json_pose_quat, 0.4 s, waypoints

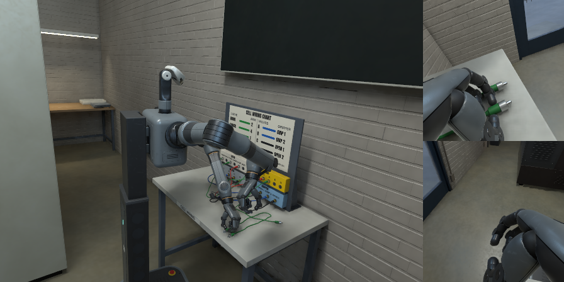R 288 -490 227, 18 -48 -86, -98 -3 -19, 8, tips 17 29 107, 25 64 109, 6 44 75, -13 40 67. L 298 -286 0, -28 -13 -95, -29 96 -5, 6, tips 17 -30 107, 25 -61 109, 6 -44 75, -13 -41 66. Base. Camera -340 -1273 807, 44 85 -27, 89 -45 6
{"right": {"position": [0.288, -0.490, 0.227], "rotation": [0.107, 0.676, -0.688, 0.243], "gripper": 0.008, "thumb": [0.017, 0.029, 0.107], "index": [0.025, 0.064, 0.109], "middle": [0.006, 0.044, 0.075], "ring": [-0.013, 0.040, 0.067]}, "left": {"position": [0.298, -0.286, 0.000], "rotation": [0.152, 0.140, -0.977, 0.046], "gripper": 0.006, "thumb": [0.017, -0.030, 0.107], "index": [0.025, -0.061, 0.109], "middle": [0.006, -0.044, 0.075], "ring": [-0.013, -0.041, 0.066]}, "base": [0.000, 0.000, 0.000]}

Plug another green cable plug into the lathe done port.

{"right": {"thumb": [0.016, 0.029, 0.107], "middle": [0.006, 0.044, 0.074], "ring": [-0.013, 0.040, 0.066]}, "left": {"position": [0.297, -0.282, -0.001], "rotation": [0.157, 0.146, -0.977, 0.011], "gripper": 0.001, "thumb": [0.017, -0.033, 0.107], "index": [0.025, -0.058, 0.109]}}
